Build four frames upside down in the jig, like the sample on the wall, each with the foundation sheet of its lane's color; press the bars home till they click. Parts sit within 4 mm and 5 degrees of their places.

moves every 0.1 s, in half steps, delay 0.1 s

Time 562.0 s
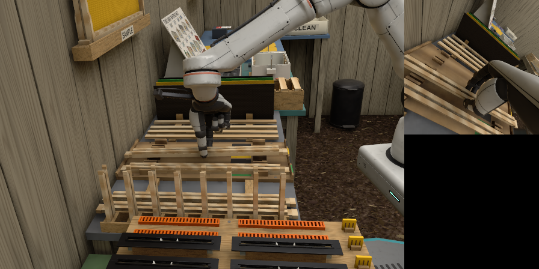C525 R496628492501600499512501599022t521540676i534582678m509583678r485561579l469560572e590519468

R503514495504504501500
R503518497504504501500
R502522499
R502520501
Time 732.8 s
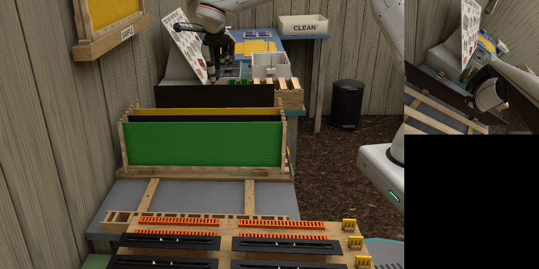C525 R506597570501600507512493599014t521549676i533584678m509584677r486557594l470555584e600514492

hold
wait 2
R501498498
hold
R501498498
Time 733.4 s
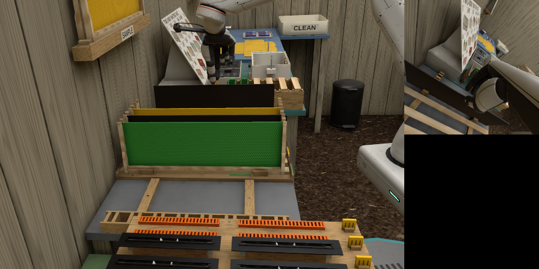C525 R506597570501600508512492599014t521549676i533584678m509584677r486557594l470555584e600514491

hold
hold
hold
R503516495499500498500
R502532493501500498500
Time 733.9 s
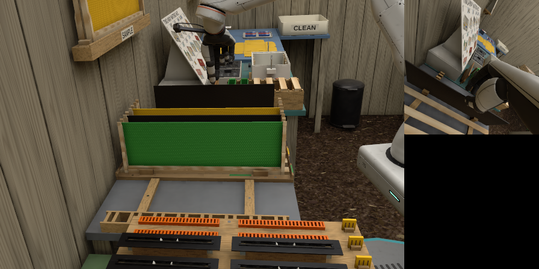C525 R506597569501600508512492599014t521549676i533584678m509584677r486557594l470555584e600514491

R501536496
R502526499t500501500i500498500m500498500
R502514499t500503500i500496500m500496500
R504506499i500495500m500496500
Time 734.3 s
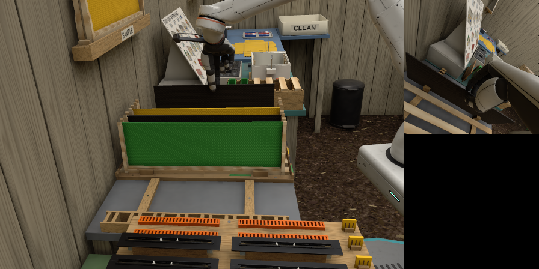C525 R506605569503600508512491599012t521550676i533583678m509583677r486557594l470555584e598515492

R502500499t500503500i500495500m500496500
Rt500503501i500495500m500496501
R502498499i500495500m500496501
Rt500504500i500496500m500495500
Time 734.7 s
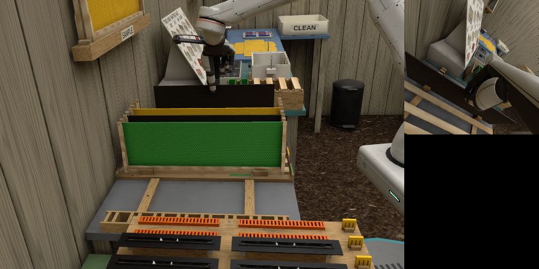C525 R506605569502600508512491599003t521553677i534576678m509577678r486557594l470555584e598516492

Ri500498499m500498499
Rt501510496i499496498m499496497r500501497l500501498
Rt502517494i498493497m499493496r500500496l501500496
Rt502519493i498491496m499492495r500500496l501501496
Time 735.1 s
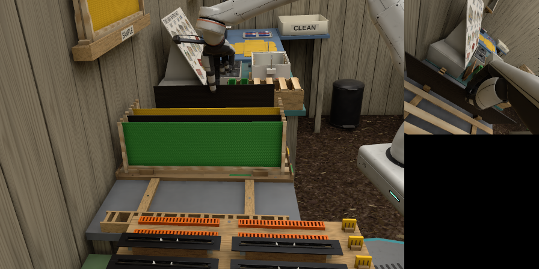C525 R506605569502600508512491599000t521555676i534575678m509575678r486557592l470556583e598516492

R502492499m499492496r500500496l501501496
R502470499r500500496l501501496
R501442498r500500496l500501497
R503414495r499501496l500501497
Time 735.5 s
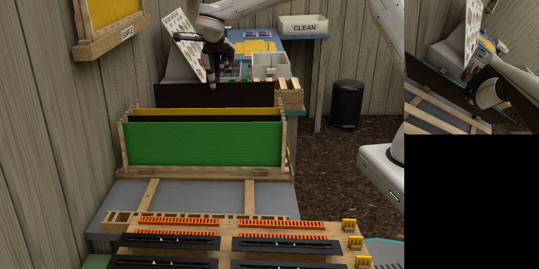C525 R506602569502600508512491599000t521556676i534575678m508575677r486557587l471557577e598515492

R501398487r499501496l500501497
R498400463
R495414437r500501497l500501498
R491428417499500498500
